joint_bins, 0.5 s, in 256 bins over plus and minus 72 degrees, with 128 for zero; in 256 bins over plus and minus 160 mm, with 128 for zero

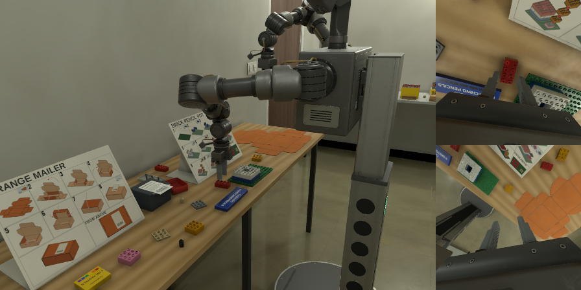R joints 138 35 -116 125 -70 33 126, 420 -240 401, 0 0 -100, 79 -62 0, 39. L joints 86 18 -117 104 -63 -10 1, 455 145 58, 0 0 -100, 11 -99 0, 39. Torso joints 764. Base. Camera -220 1250 633, 50 -80 -32, -85 -52 -3

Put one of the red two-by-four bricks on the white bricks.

128 128 128 128 128 128 128 91 121 126 126 121 132 124 123 90 128 128 128 128
